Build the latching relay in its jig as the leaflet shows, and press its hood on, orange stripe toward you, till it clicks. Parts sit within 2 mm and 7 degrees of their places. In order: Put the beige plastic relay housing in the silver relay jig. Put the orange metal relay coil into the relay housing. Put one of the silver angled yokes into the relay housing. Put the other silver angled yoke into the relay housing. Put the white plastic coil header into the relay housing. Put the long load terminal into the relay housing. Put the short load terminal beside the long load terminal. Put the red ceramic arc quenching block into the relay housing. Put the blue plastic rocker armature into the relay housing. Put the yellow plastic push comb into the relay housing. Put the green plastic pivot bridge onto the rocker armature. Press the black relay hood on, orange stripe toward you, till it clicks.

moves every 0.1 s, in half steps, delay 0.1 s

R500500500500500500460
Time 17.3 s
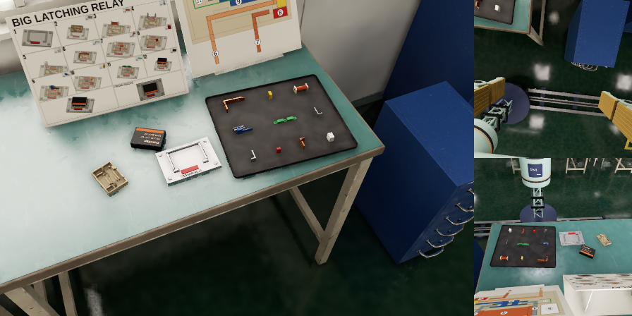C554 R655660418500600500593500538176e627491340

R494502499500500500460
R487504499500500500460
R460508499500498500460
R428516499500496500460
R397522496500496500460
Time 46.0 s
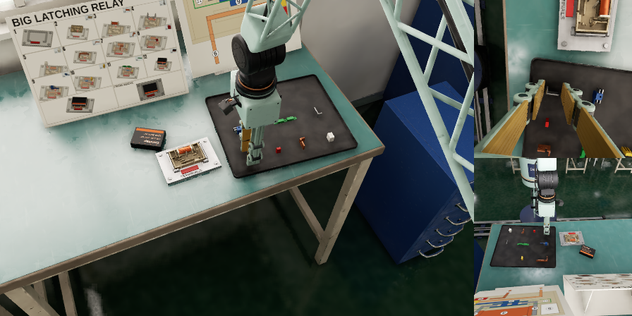C554 R515733428500600500470500595027e538541384

hold
hold
R500500500500500500496
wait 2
R499492498
R497480500
R484460501
R466446504499498498500
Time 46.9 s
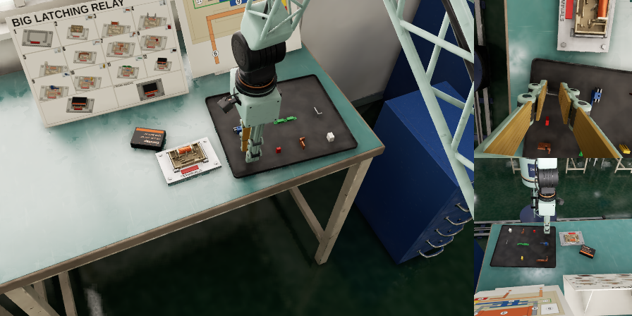C554 R513727428499600500470499595027e538538381

R434452507499496498500
R406468509499494498500
R386486512500492500500
R380496511500492500500
R388502510501492502500
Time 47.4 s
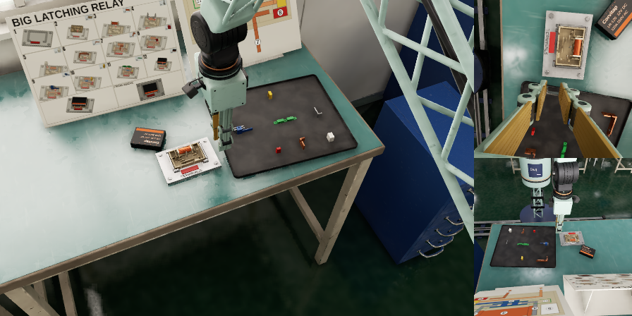C554 R487721430502600499464502593027e526539375

R402506510502494503500
R431512507502496506500
R461514503502498506500
R484516501
R497510502
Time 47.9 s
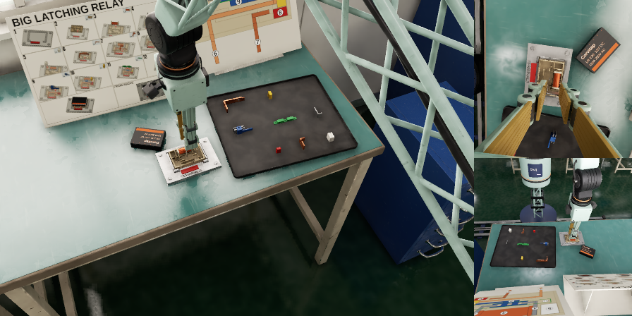C554 R474724431501600500461501592027e517546374

R501504502
hold
hold
R502506499
R500512500
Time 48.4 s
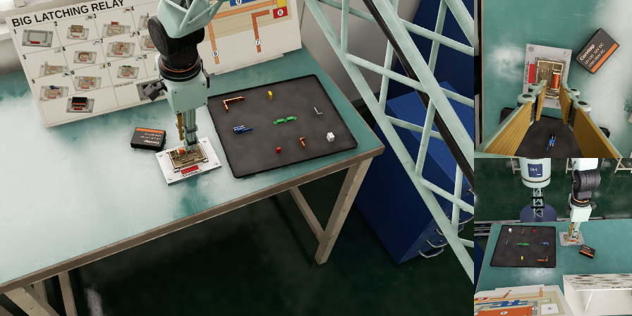C554 R474724432500600500461500592027e517546374

R500514500
R500514500
R500514500
R500514500
R500510500
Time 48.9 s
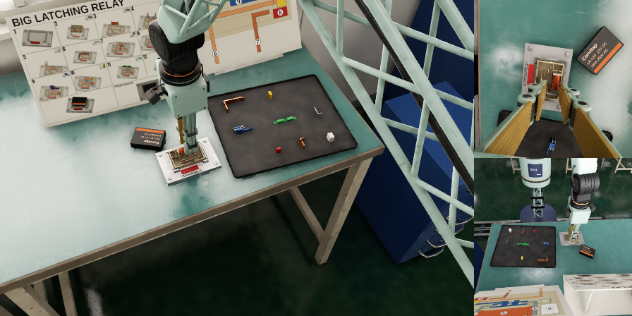C554 R474728432500600500461500592027e516549375

R500510500
R500510500
R500512500
R500510500
R500512500
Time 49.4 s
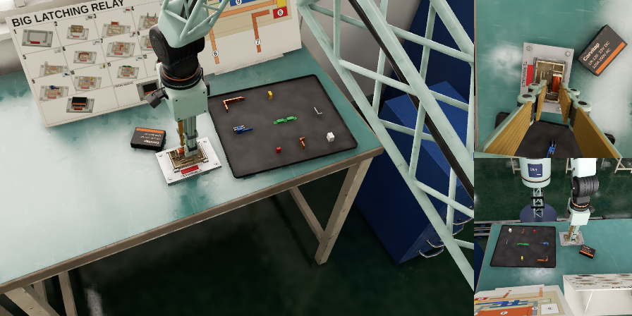C554 R474731432500600500461500592027e516551376

R500508500
R500508500
R500504500
R500500500
hold
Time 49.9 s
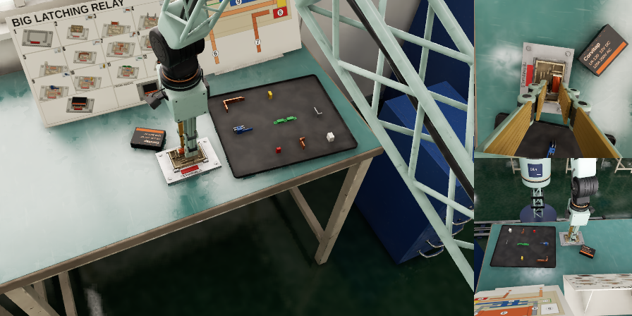C554 R474731432500600500461500592027e516551376

hold
R500500500500500500510
R500500500500500500504
hold
hold
R500496500
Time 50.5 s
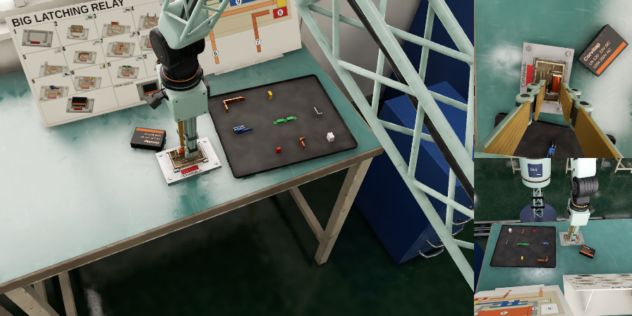C554 R474731432500600500461500592031e516550376

R500486500
R510472503
R523458508
R547460518
R575474530
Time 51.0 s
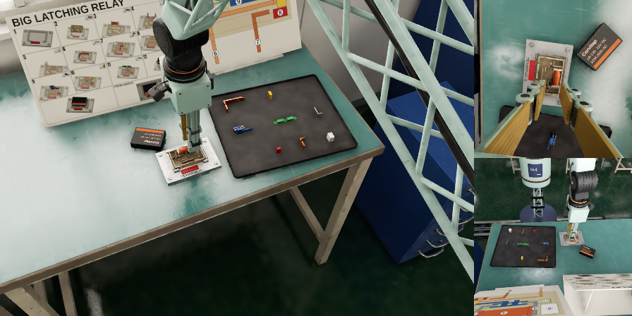C554 R481723434500600501461499592031e520544375

R600490542499502498510
R614500547499504498500
R619500548499504498500
R620500550500504500500
R622500549500504500500
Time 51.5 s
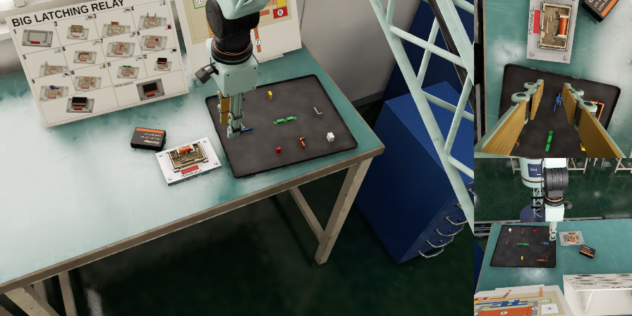C554 R508722445499600500464500593041e539541384

R620500550500504497500
R620498550500504497500
R620500550
R620500550500504497500
R620500550
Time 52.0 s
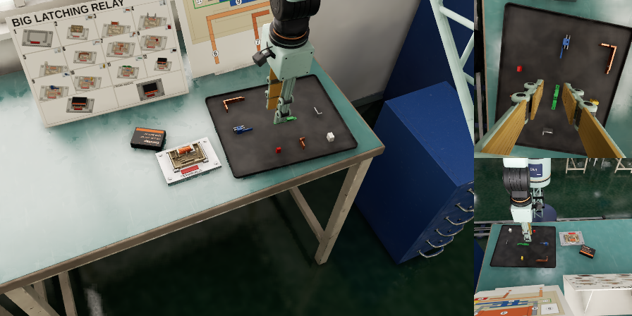C554 R542722460498600499467500594041e561542393

R613500546502504496500
R599500540
R572500530502502496500
R541500517
R517502507
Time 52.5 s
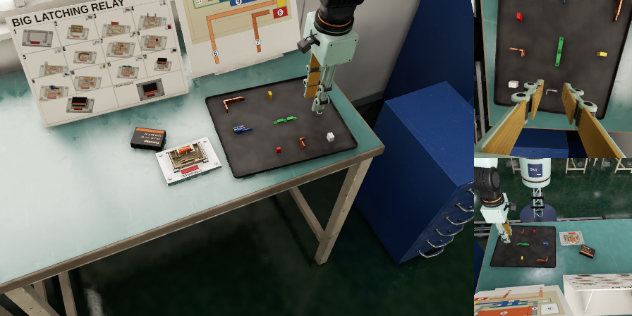C554 R562722468499600500469500595041e576543398

hold
hold
hold
R507508503
R515518504500502500500
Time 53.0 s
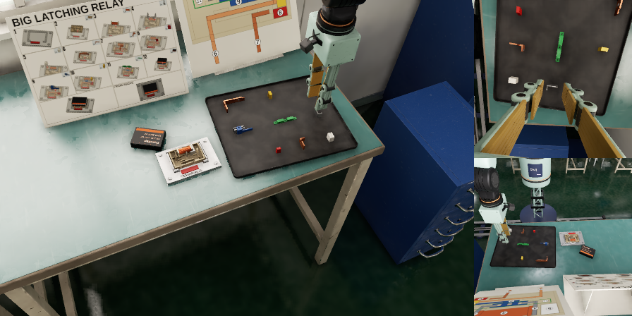C554 R563722468500600500468500595041e575544398

R521528505
R518532505
R512534504
R507532503
R503524500
